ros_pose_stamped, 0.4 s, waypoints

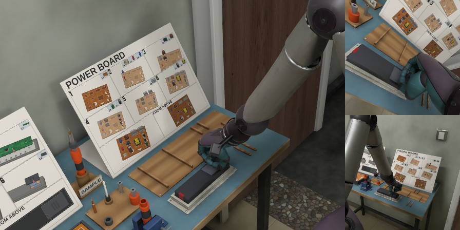R 495 196 36, 0 0 -100, 93 37 0, 0, tips 18 39 107, 19 52 108, 6 43 74, -10 40 66, -21 39 59. Camera -313 596 903, 75 -28 -60, -41 -91 -9
pose: {position: {x: 0.4947, y: 0.1961, z: 0.0355}, orientation: {x: 0.561, y: 0.828, z: 0.000, w: 0.002}}
gripper: {position: 0.0000}
thumb: {thumb_x: 0.0175, thumb_y: 0.0394, thumb_z: 0.1068}
index: {index_x: 0.0191, index_y: 0.0517, index_z: 0.1080}
middle: {middle_x: 0.0062, middle_y: 0.0432, middle_z: 0.0743}
ring: {ring_x: -0.0095, ring_y: 0.0404, ring_z: 0.0658}
little: {little_x: -0.0209, little_y: 0.0392, little_z: 0.0594}

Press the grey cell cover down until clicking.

pose: {position: {x: 0.4942, y: 0.1956, z: 0.0224}, orientation: {x: 0.561, y: 0.828, z: 0.000, w: 0.002}}
thumb: {thumb_x: 0.0200, thumb_y: 0.0543, thumb_z: 0.0968}
index: {index_x: 0.0224, index_y: 0.0375, index_z: 0.0982}
middle: {middle_x: 0.0063, middle_y: 0.0433, middle_z: 0.0692}
ring: {ring_x: -0.0105, ring_y: 0.0404, ring_z: 0.0608}
little: {little_x: -0.0210, little_y: 0.0393, little_z: 0.0559}
